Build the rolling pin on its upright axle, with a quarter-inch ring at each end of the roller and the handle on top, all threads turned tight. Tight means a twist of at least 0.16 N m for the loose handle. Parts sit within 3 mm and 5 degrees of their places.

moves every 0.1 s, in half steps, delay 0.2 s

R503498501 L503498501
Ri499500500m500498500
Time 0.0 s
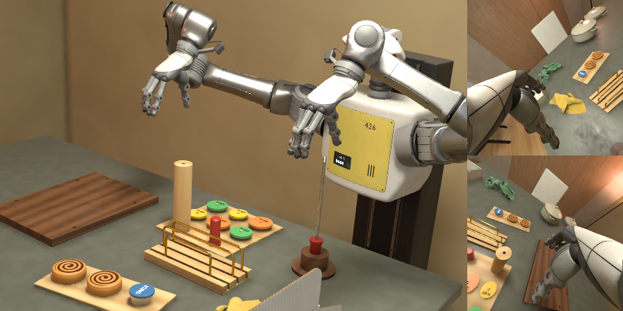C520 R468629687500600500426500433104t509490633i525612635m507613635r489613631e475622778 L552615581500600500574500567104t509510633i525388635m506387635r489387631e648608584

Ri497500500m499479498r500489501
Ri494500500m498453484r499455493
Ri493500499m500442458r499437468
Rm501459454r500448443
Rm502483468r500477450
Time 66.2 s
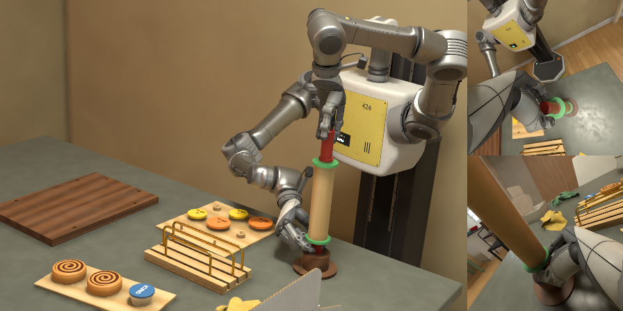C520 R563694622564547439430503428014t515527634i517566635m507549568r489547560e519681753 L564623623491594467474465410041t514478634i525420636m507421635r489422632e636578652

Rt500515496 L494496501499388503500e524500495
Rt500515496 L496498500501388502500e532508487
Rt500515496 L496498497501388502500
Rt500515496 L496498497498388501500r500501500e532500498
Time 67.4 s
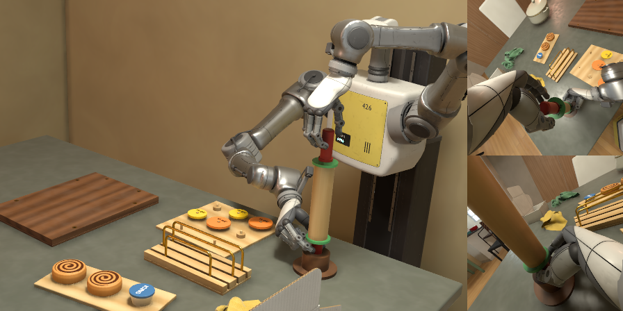C520 R563694622564547439430503428014t515527634i517566635m507549568r489547560e519681753 L564622622527594522574465557042t514479634i525420636m507421635r489420632e653573655

Rt500516496 L507498501499388498500
Rt500515496 L508498503500388500500e472494507
Rt500515497 L507496506499388498500
Rt500515496 L510498506499388498500
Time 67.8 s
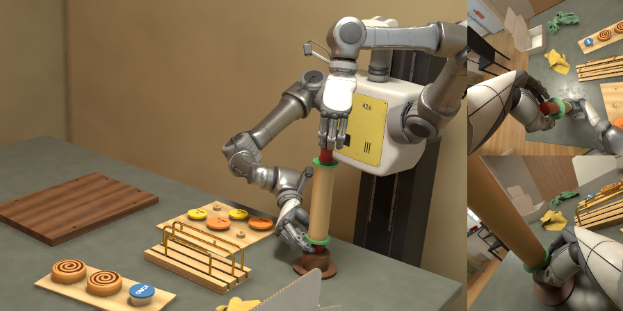C520 R563694622564547439430503428014t515527634i517566635m507549568r489547560e519681753 L564622622502594535508465593042t514479634i525420636m507421635r489420632e652571656

Rt500515496 L508498507499388498500
Rt500516496 L507498510499388498500e445478528
Rt500515496 L504496509501390497500e441480530
Rt500515497 L502496510501398497500e443486525
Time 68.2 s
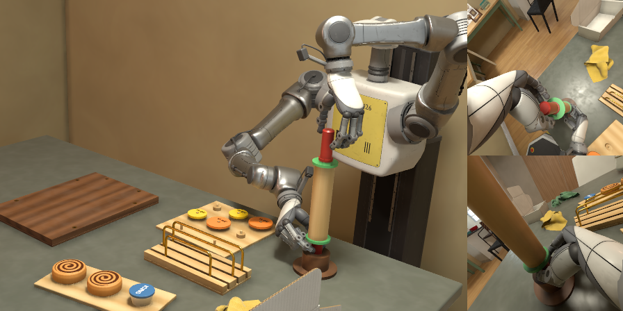C520 R563694622564547439430503428014t515527634i517566635m507549568r489547560e519681753 L565623622478593528444465575042t514479634i525420636m507421635r489420632e646568660

Rt500515496 L502498510501412497500e451494519
Rt500515496 L502498510499434498500
Rt500516496 L502498508499456498500
Rt500515496 L502496504500478500500
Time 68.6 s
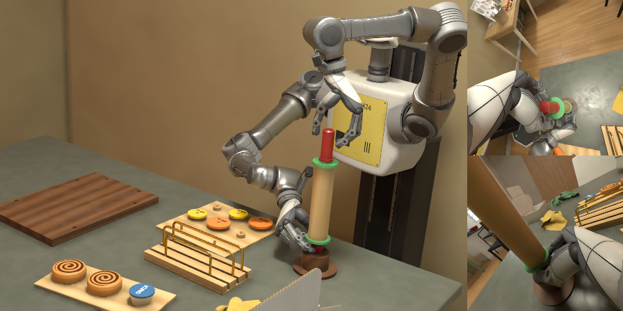C520 R563694622564547439430503428014t515527634i517566635m507549568r489547560e519681753 L565623622465594504407465511042t514479634i525420636m507421635r489420632e637564665

Rt500515496
Rt500515497 L502498504
Rt500515497
Rt500515496 Lt501497500i500504500m500502501r500503500
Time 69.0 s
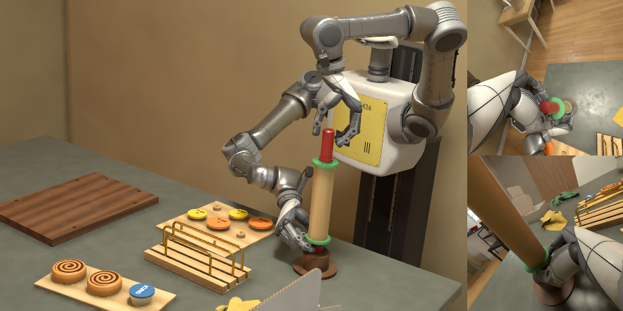C520 R563694622564547439430503428014t515527634i517566635m507549568r489547560e519681753 L565622622465594498406465497042t514479634i525420636m507421635r489420632e634564667

Rt500516496 Lt501493500i500507500m500505501r500507500
Rt500516496 L500498504501500497500t502490500i500510500m500509500r500510500
Rt500515496 Lt502489500i500511500m500510500r500511500
Rt500515496 L500498504500500500500t502490500i500507500m500506500r500506499
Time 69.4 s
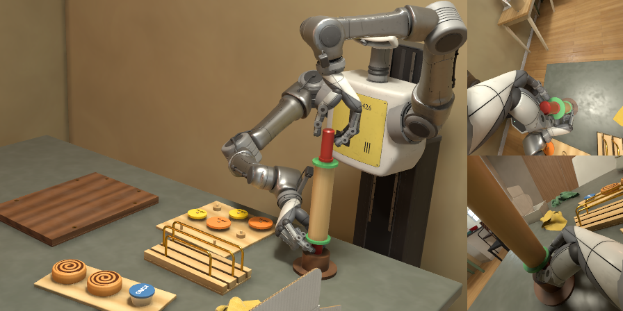C520 R563694622564547439430503428014t515527634i517566635m507549568r489547560e519681753 L565622622465594499406465497033t515474634i525425636m506424636r489425632e634564667

Rt500515496 Lt500499499i499504499m500501499r500506499
Rt500515496 L502498504500504500500t501493498i499505498m500502499
Rt500515496 L501498502500522500500t501487496i499509497m500503498
Rt500515496 L500498500498542501500t502483495i499510497m500504498
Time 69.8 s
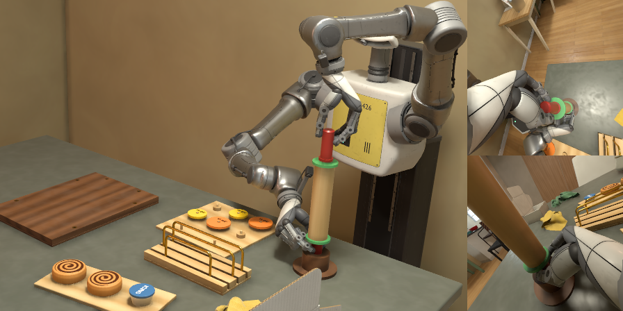C520 R563694622564547439430503428014t515527634i517566635m507549568r489547560e519681753 L565622622466594499406466497026t515471635i525430636m506430636r489435631e634564667

Rt500515496 L501498497498566501500t501484495
Rt500515496 L499496498500586500500t501485496i498511497m500505499r500501500e529510482
Rt500515496 L497498499501600502500t501485496
Rt500515496 L496498500501608502500t501485496
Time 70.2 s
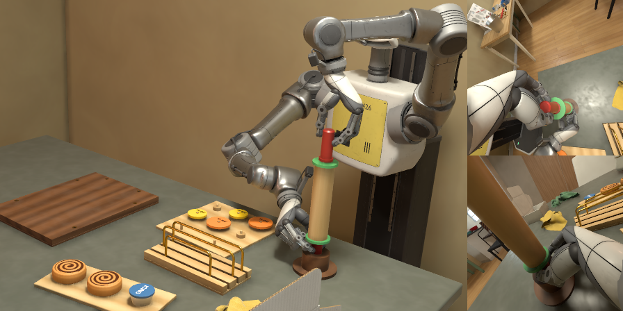C520 R563694622564547439430503428014t515527634i517566635m507549568r489547560e519681753 L565623622468594512411466532024t515469634i526430636m507429635r489436631e637565664

Rt500515496 L495498498501612502500t501485496e539524470
Rt500515496 L493498499499612503500t501485496
Rt500515497 L493498503499612503500t501485496
Rt500515497 L494498505501612502500t501485496e530532470
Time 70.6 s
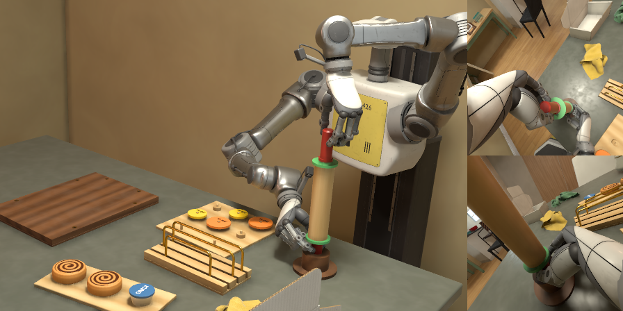C520 R563694622564547439430503428014t515527634i517566635m507549568r489547560e519681753 L565623622487594531461466586024t515470634i525430636m506430635r489437631e646568659

Rt500516496 L494498505503612501500t501485496e521530474
Rt500516496i502487496 L494498505503612501500t501485496e514532473
Rt500516496 L494498507503612501500t501485496e508534474
Rt500515496 L495498509503612501500t501485496e500532476
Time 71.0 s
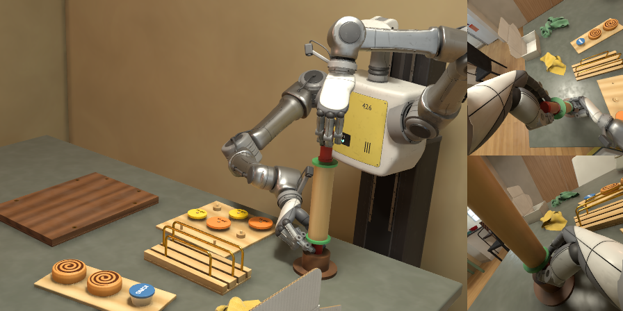C520 R563694622564547439430503428014t515527634i517566635m507549568r489547560e519681753 L564623622515594531537466586024t515470634i525430636m506430636r489437631e653574653

Rt500516496 L498498510503612501500t501485496e490528478
Rt500516496 L499498512503612501500t501485496e482526480
Rt500515496 L499498512502612499500t501485496e474526482
Rt500515496 L501498511502612499500t501485496e464524484
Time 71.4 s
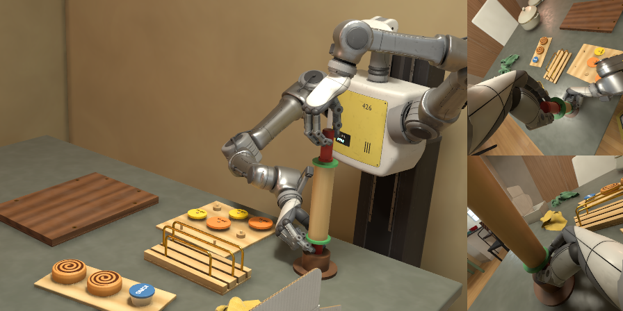C520 R563694622564547439430503428014t515527634i517566635m507549568r489547560e519681753 L564623622533594510589466530024t515470634i525430636m506430636r489437631e654580649

Rt500516496 L502498510502612499500t501485496m500505498e458522487
Rt500516496 L505498511501612497500t501485496e455520488
Rt500516496 L506498508499612498500t501485496e453520489
Rt500515496 L506498508499614498500t501485496e452518492
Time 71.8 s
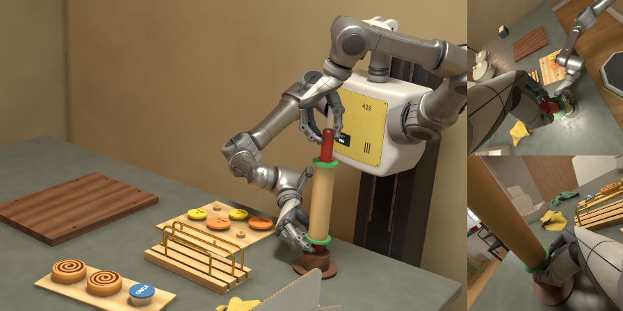C520 R563694622564547439430503428014t515527634i517566635m507549568r489547560e519681753 L564623623529594483582466454024t515470634i525430636m506430635r489437631e649585645

Rt500515496 L508498507499612498500t501485496e450514493
Rt500515496 L507498506499612498500t501485496e454514496
Rt501516496 L508498503498612496500t501485496e458516496
Rt501516496 L508498503498612496500t501485496e465506501
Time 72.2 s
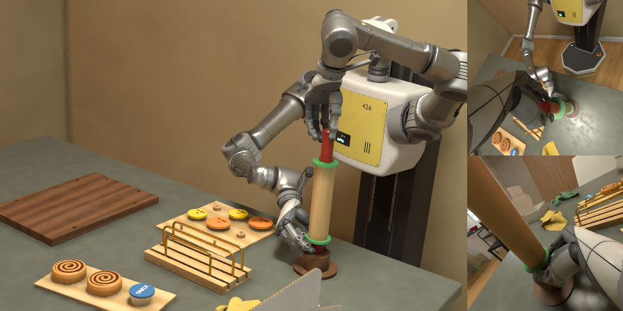C520 R563694622564547439430503428014t515527634i517566635m507549568r489547560e519681753 L565623623506594467521466408024t515470634i525430636m506430635r489437631e642588644

Rt501515496 L507498501496612497500t501485496e475478518
Rt501515496 L506498499497610499500t501485496i499510497e484456532
Rt501516496 L506496499497602499500t501485496e490458529
Rt500516496 L505498497497588499500t500485496e496470520
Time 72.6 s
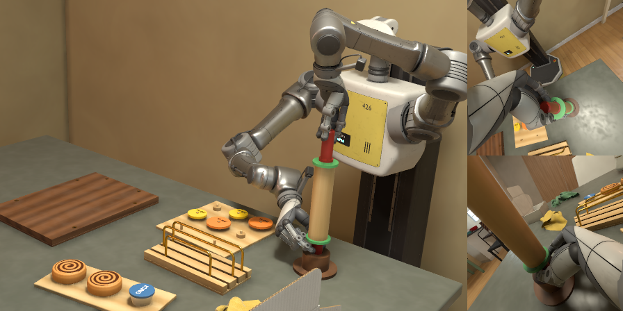C520 R563694622564547439430503428014t515527634i517566635m507549568r489547560e519681753 L565623623480594473447466423024t515470634i525430636m506430635r489437631e637588644

Rt500516496 L504498498497566499500t500485496e497484512
Rt500516496 L503496501497546499500t500485496
Rt500516496 L501496502497524499500t500485496
Rt500516496 Lt500485496
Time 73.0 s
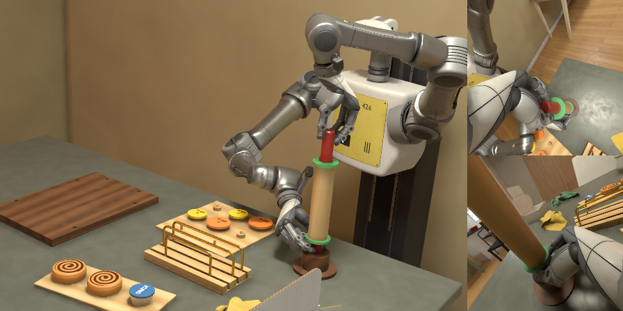C520 R563694622564547439430503428014t515528634i517566636m507549568r489547560e519681753 L565623623468594488413466465024t515470634i525430636m506430635r489437631e637581649

Rt500515496 Lt500485496
Rt500515496 Lt500485496
Rt500516496 Lt500490498i499507498m500503499
Rt500516496 Lt500498500i500502500m500501500
Rt500516496 L500498504499494503500t500501500i500499500m500499500
Rt500516496 L500498504499478503500r500499500
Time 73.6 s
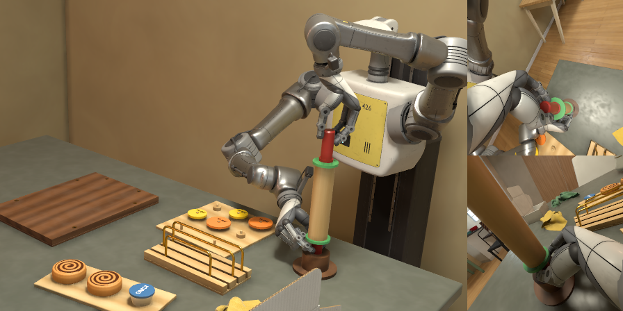C520 R563694622564547439430503428014t515527634i517566636m507549568r489547560e519681753 L565623623468594490410467471024t515470634i526430636m506430635r489437631e637581649

Rt500516496 L501498506500458500500i500499500m500498500r500498500e487492506
Rt500515496 L497498508500434500500t500500499i500499500r500498500
Rt500515496 L495496509498416501500t500503500i500496500m500496500r500496500e485490510
Rt500516496 L496498506500402500500t499507500i499492499m500493500r500490500e487492510
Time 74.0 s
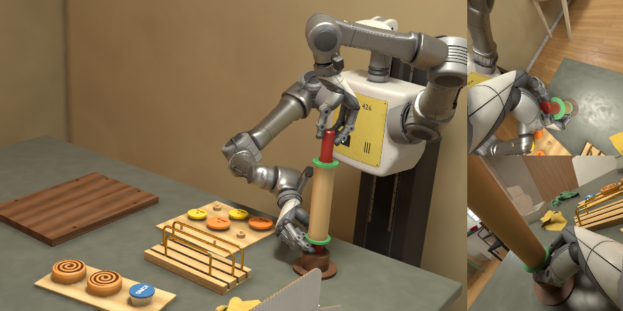C520 R563694622564547439430503428014t515528634i517566636m507549568r489547560e519681753 L565623623470594485416466457027t515472634i526429636m506429635r489436631e637580650

Rt500515496 L496498506500392500500t499507500m500493500r500486500
Rt500515496 L494496505500388500500t499504500e500490509
Rt500515496 L494498505500388500500t500501500r500494500e507486510
Rt500515496 L493496503499386503500e515492504
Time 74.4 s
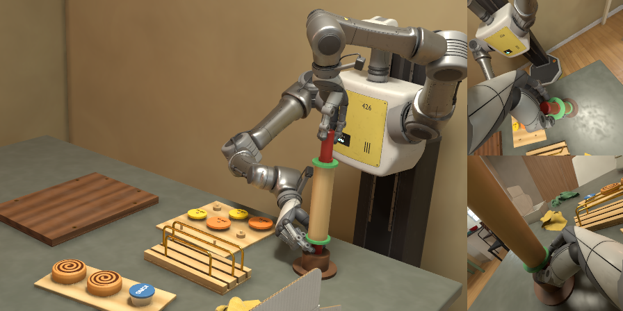C520 R563694622564547439430503428014t515528634i517566636m507549568r489547560e519681753 L565623623487594468464465413040t514477634i525421635m507422635r489426631e636578652

Rt500515496 L494498501499388503500e525502497
Rt500515496 L497498499501388502500e531508490
Rt500515496 L497498499501388502500
Rt500515496 L496496497498388501500e532498498
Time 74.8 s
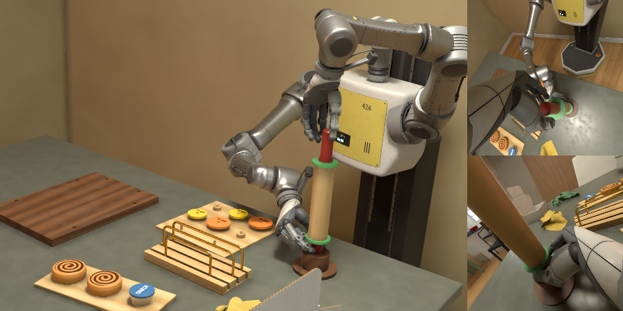C520 R563694622564547439430503428013t515528634i517566636m507549568r489547560e519681753 L564623623515594469540465415042t514479634i525420635m507420636r489420631e640576653

Rt500515496 L496496497498388501500
Rt500515496 L500498496498388501500e529494504
Rt500515496 L502498495498388501500
Rt500515496 L503498496498388501500e519490507
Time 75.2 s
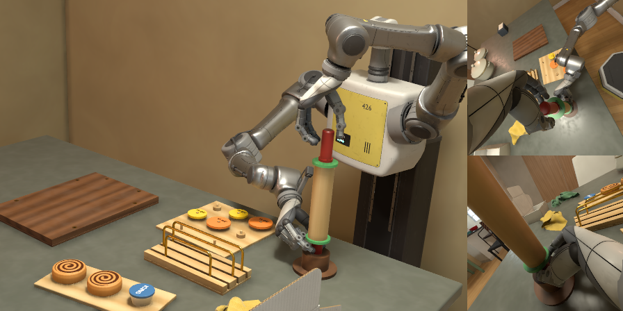C520 R563694622564547439430503428014t515528634i517566636m507549568r489547560e519681753 L564623623534594491590465474042t514479634i525420635m507420636r489420631e648575653

Rt500515496 L504498498498388501500e514496502
Rt500515496 L505498497498390501500e507500501
Rt500515496 L507498497498388501500e497496504
Rt500515496 L506498499497388499500e488496503
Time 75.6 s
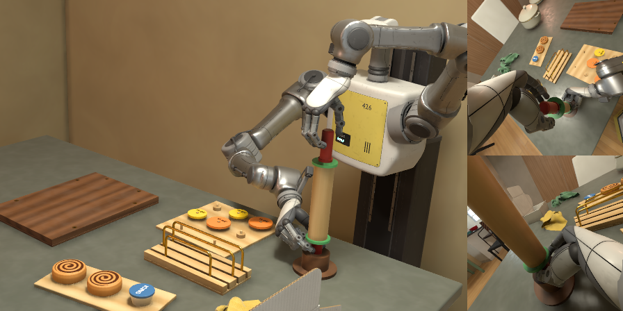C520 R563694622564547439430503428014t515528634i517566636m507549568r489547560e519681753 L564623622530594519580465549042t514479634i525420635m507420636r489420631e653573655

Rt500515496 L507498501499388498500
Rt500515496 L508498503499388498500e472498502
Rt500515496 L507496506499388498500
Rt500515496 L507500506499388498500
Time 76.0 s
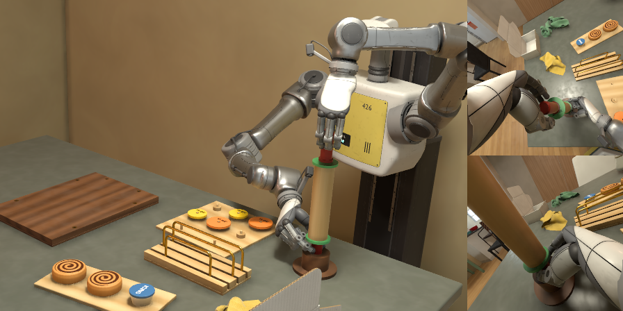C520 R563694622564547439430503428014t515528634i517566636m507549568r489547560e519681753 L565623622506594535518465592042t514479634i525420635m507420636r489420631e652571656

Rt500515496 L506498508499388498500e449476529
Rt500515496 L507498510499388498500e446476530
Rt500515496 L505496511500390500500e445480528
Rt500515496 L504496509502398499500e447488523
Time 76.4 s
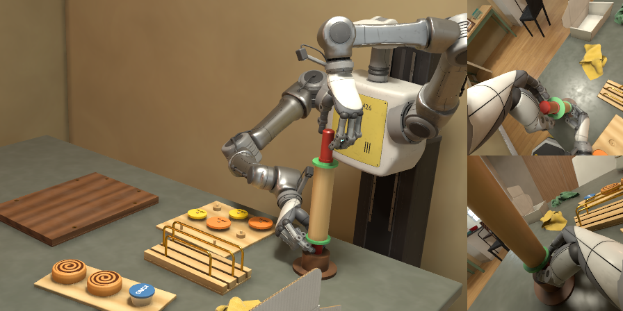C520 R563694622564547439430503428014t515528634i517566636m507549568r489547560e519681753 L565623622479594528444465575042t514479634i525420635m507420636r489420631e646568660

Rt500515496 L502498510501412497500e450494517
Rt500515496 L502498508501434497500e459498513
Rt500515496 L501498506499456498500
Rt500515496 L501496506500478500500
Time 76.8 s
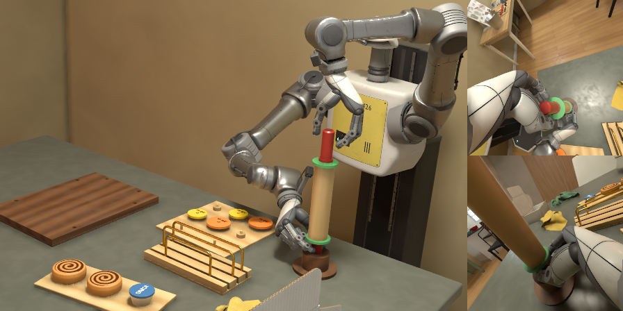C520 R563694622564547439430503428014t515528634i517566636m507549568r489547560e519681753 L565623622465594506408465517042t514479634i525420635m507420636r489420631e637564665

Rt500515496
Rt500515496
Rt500515496 L501498502
Rt500515496
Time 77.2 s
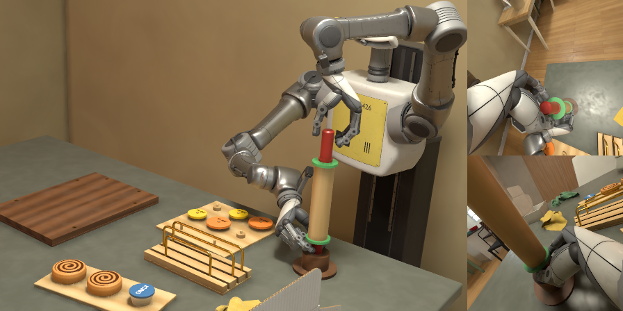C520 R563694622564547439430503428014t515528634i517566636m507549568r489547560e519681753 L565623623465594499406465497042t514479634i525420635m507420636r489420631e634564666

Rt500515496 Lt500498500m500501500
Rt500515496 Lt501495500i500504500m500505500r500503500
Rt500515496 L501498502499498498500t501492500i500507500m500508500r500507500
Rt500515496 Lt502490500i500510500m500510500r500510500
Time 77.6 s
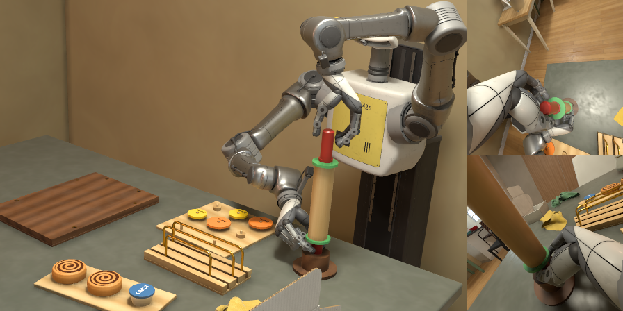C520 R563694622564547439430503428014t515528634i517566636m507549568r489547560e519681753 L565623622465594499406465497042t514478634i525420635m507420636r489420631e634564666

Rt500515496 L499498503500500500500t502489500i500510500m500510500r500511500
Rt500515496 Lt500497500i500510500m500502500r500504500
Rt500515496 L502498504t500496498i500500499m500501498r500503500
Rt500515496 L502498504500514500500t501489496i499501498m500502497
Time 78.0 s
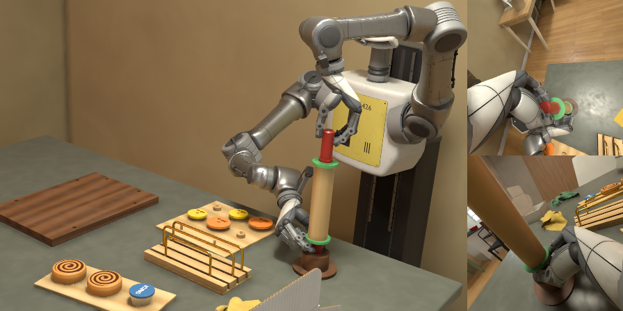C520 R563694622564547439430503428013t515528634i517566636m507549568r489547560e519681753 L565623622466594499406466497025t515471635i525430636m507429637r489432631e634564666

Rt500515496 L501498502500532500500t501487496i499502498m500502499
Rt500515496 L500498500498554501500t501490498i499504499m500504499
Rt500515496 L499498498498574501500t500492498i499505499m500505499
Rt500515496 L498498496500592500500t500492498e532514478
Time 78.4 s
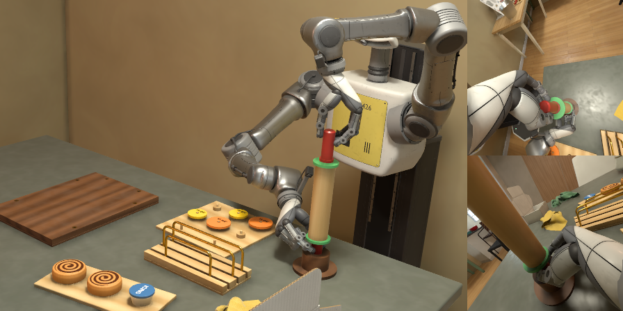C520 R563694622564547439430503428014t515528634i517566636m507549568r489547560e519681753 L565623622466594505407466512025t515469634i525428635m506428635r489433631e635564666

Rt500515496 L496498497501606502500t500491498i499505499
Rt500515496 L495498498501612502500t500489498i500506499e542522471
Rt500515496 L496498500499612503500t501488497m500505499
Rt500515496 L494498501499612503500t501487496i499507498
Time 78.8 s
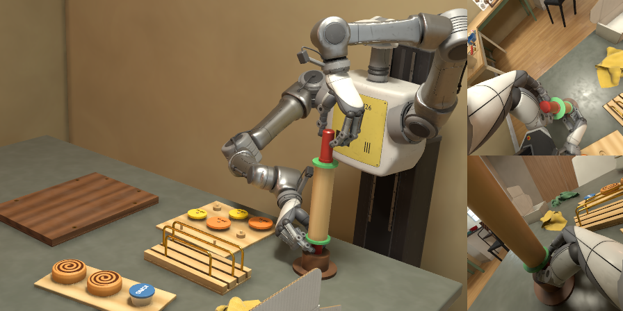C520 R563694622564547439430503428014t515528634i517566636m507549568r489547560e519681753 L565623622477594526437466570025t515469634i525429635m506429635r489433631e643567661

Rt500515496 L493498503501612502500t501487496m500506498e531530472
Rt500515496 L493498503501612502500t500487496e524528475
Rt500515497 L494498505501612502500t500487496e518532474
Rt500515496 L494498507501612502500t500487497e511534472
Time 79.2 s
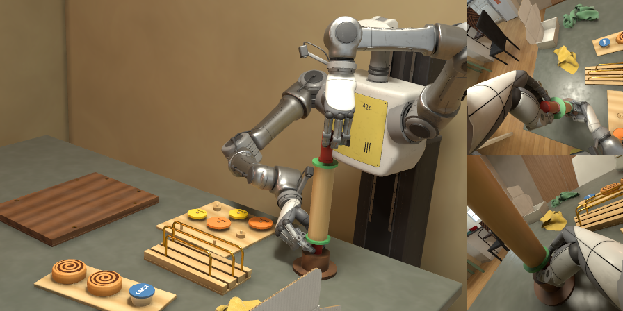C520 R563694622564547439430503428014t515528634i517566636m507549568r489547560e519681753 L564623622504594534509465593024t515469634i525429635m506429635r489433631e651572655

Rt500515496 L495498509501612502500t500487497e503532474
Rt500516496 L495498509503612501500t500487497e493530477
Rt500516496 L496498511503614501500t500487496e483528479
Rt500515496 L499498512503614501500t500487496e475526481
